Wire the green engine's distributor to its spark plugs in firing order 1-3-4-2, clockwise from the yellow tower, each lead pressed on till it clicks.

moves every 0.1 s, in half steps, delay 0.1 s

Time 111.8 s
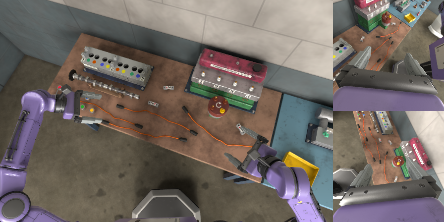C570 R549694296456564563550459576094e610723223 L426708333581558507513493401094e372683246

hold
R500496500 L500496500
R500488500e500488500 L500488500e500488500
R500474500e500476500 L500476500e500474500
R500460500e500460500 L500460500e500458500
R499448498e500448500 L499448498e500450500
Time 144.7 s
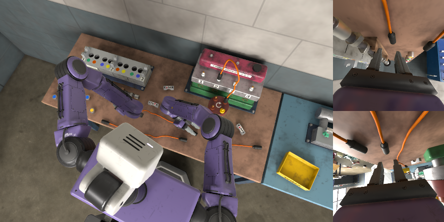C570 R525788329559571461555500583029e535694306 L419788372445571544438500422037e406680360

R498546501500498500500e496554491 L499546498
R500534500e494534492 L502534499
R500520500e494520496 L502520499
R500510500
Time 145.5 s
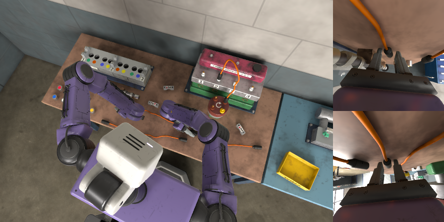C570 R524799330560571462553500585029e533704304 L418799371443571542440499420037e408688360

hold
hold
hold
hold
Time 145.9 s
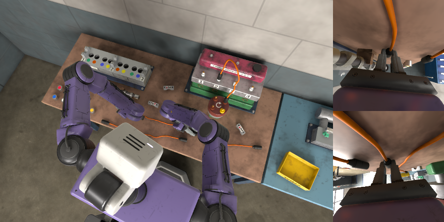C570 R524799330560571462553500585017e533704304 L418799371443571542440499420017e408688360

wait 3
R497480503509502509500 L503480497503490488500
R494460507519504518500 L507458492505482476500
R493436510527506525500 L515436489506474464500
R497424508528508529500 L518426486507472462500
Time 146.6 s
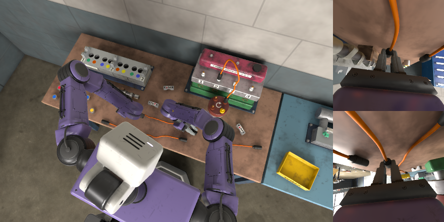C570 R523797330557574465554499584017e537701305 L419797371445573541443503418017e405686360

R505416506528508529500 L524424485509470461500
R516414506526506530500 L530426484509470461500
R528414503526506528500 L542430481509470461500
R539414500526506528500 L554436478509470461500
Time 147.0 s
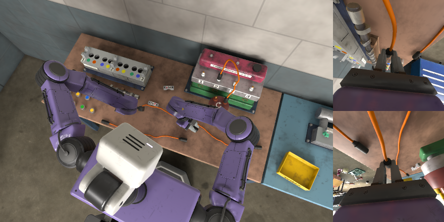C570 R524782332540589478558494581017e555688302 L423783368458584536463520409017e389678355

R552416499527506527500 L565442473510470463500
R560418497527506527500 L575448471510470463500
R569420498527504527500 L586452468507470462500
R574422500526504528500 L595456466507470462500
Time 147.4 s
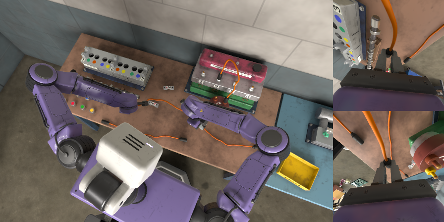C570 R533768331525597492562490578017e574678290 L434774363472590534484531406017e381676350

R578426502526504528500 L604460464506470460500
R580428503526504528500 L608464463507472462500e538514520
R582432507526504528500 L616466461508472459500
R584436511526504528500 L619468462508472459500
